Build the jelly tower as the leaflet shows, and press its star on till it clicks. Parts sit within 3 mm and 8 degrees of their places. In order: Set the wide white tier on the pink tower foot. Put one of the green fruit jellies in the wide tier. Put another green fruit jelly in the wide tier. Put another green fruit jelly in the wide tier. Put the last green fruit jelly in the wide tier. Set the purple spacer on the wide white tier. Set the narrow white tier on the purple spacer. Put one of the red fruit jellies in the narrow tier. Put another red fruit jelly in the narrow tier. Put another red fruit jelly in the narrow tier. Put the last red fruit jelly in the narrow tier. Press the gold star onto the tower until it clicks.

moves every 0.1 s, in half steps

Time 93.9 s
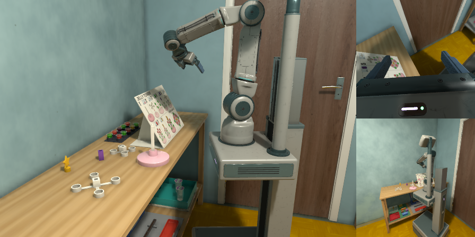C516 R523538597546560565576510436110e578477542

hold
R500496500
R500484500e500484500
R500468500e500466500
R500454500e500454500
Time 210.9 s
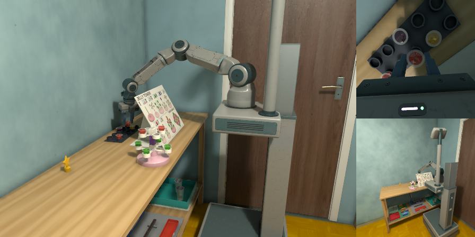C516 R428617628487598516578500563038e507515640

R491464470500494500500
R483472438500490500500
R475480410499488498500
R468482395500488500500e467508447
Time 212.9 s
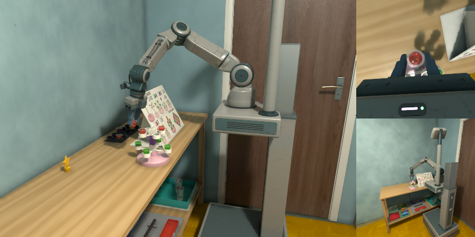C516 R450594548481598510547500588038e504494606

R608480485499488498500
R590482489501490497500
R567486491501492497500
R536492494
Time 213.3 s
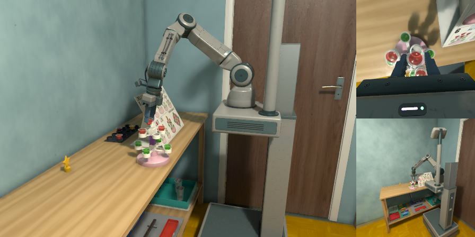C516 R469590545481598508539500592038e510484606

hold
hold
hold
hold
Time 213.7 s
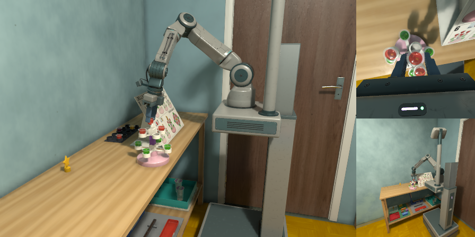C516 R470590545481598508539500592038e511484606

R490518504
R482536509
R484546508
R492540503
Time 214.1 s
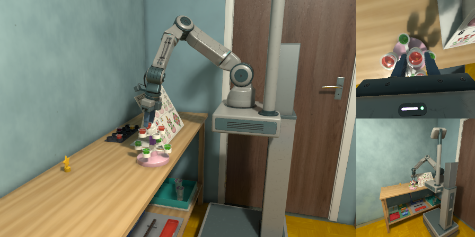C516 R467597546482598508540500592038e508487606

R500526500500500500500
R500510500
hold
hold
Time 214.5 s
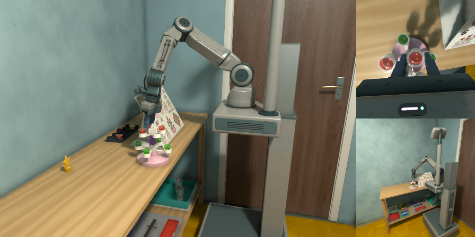C516 R467599546481598508540500592038e507489605

R500502500500500500514
hold
hold
hold
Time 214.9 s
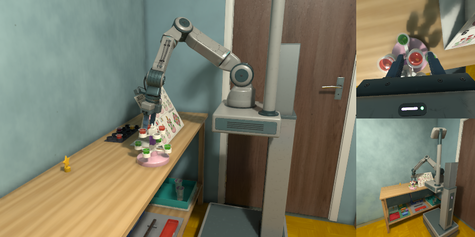C516 R467599546481598508540500592052e506489605

hold
hold
hold
hold
R498474501e509492511
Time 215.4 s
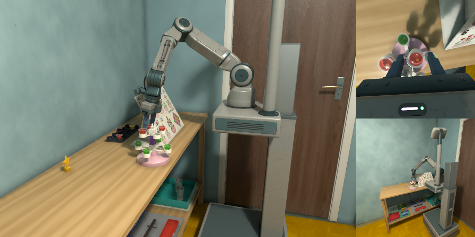C516 R467599546482598508540500592052e506489605

R498452501
R499448503500502500500
R497462502
R475476509500504500500
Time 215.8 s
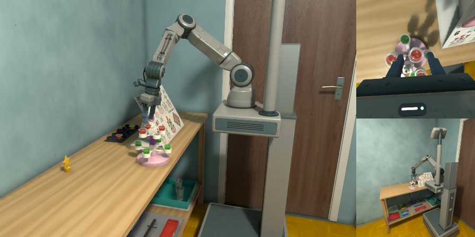C516 R467590546481598508540500592052e510485607

R452484521500506500500
R426498532500508500500
R406510537500508500500e472542515
R396516541501510502500e465552512
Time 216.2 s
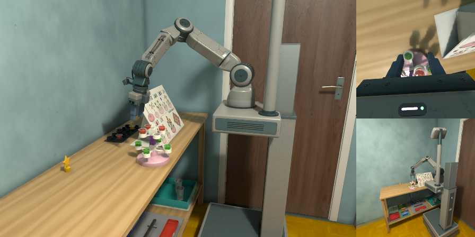C516 R450590553482598509545500589052e507490609

R393516543501510502500
R395516544501510502500
R395516544501508502500
R397516547499508503500
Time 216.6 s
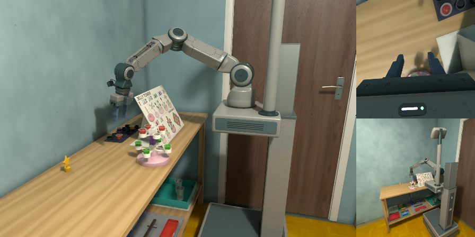C516 R429593562483598511551499586052e500501610

R404518555499510503500
R424522571501510502500e481556514
R449526588501510502500e491542531
R482526603501510502500
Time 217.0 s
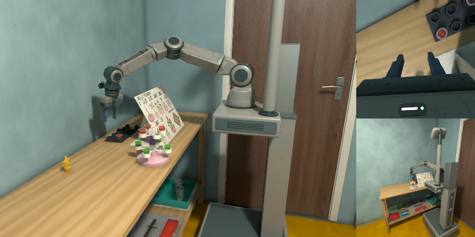C516 R416597574484598512557499582052e496512612

R508526608499508503500
R523534601498508501500
R525542593500510500500
R517550562500508500500
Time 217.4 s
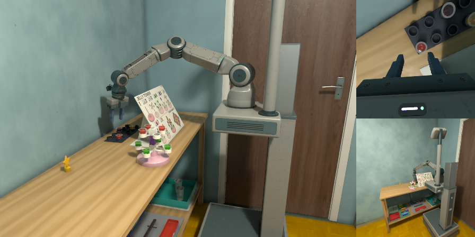C516 R419604595484598513562500579052e500511624

R510548531500506500500e499524522
R505534508
hold
R500500500
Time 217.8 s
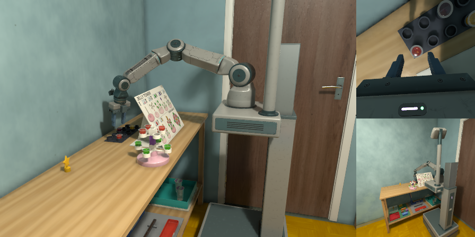C516 R420611599484598513564500577052e500515627

hold
hold
R501526502500500500497
R503550501
